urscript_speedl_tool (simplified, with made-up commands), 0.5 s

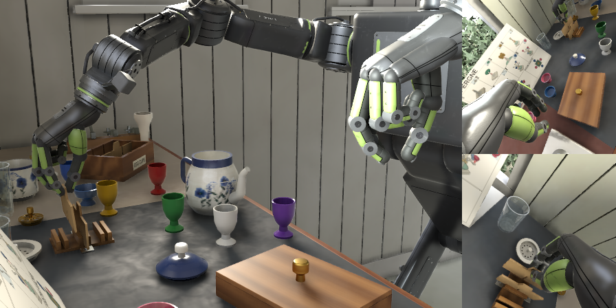R -273 256 818, 0 100 0, -89 0 -45, 0, tips 15 40 124, 23 54 125, 6 54 125, -10 40 64, -21 39 57. L 168 131 533, 0 100 0, 100 0 -5, 13, tips 15 -33 125, 24 -60 125, 6 -61 126, -10 -40 66, -21 -39 60. Base. Camera 363, 0 25 97, 100 1 0

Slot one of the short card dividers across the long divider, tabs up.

right: speedl(in_tool([-0.001, -0.002, -0.048, 0.00, 0.00, 0.00]), a=5)
right: rq_move(255)
right: set_thumb([0.000, 0.000, 0.000])
right: set_index([-0.001, -0.003, -0.001])
right: set_middle([0.000, 0.000, 0.000])
right: set_ring([0.000, 0.000, -0.009])
right: set_little([-0.001, 0.002, -0.006])
left: speedl(in_tool([0.000, 0.000, 0.000, 0.00, 0.00, 0.00]), a=5)
left: rq_move(220)
left: set_thumb([0.000, 0.000, 0.000])
left: set_index([0.000, 0.000, 0.000])
left: set_middle([0.000, 0.000, 0.000])
left: set_ring([0.000, 0.000, 0.000])
left: set_little([0.000, 0.000, 0.000])
set_base([0.000, 0.000, 0.000])
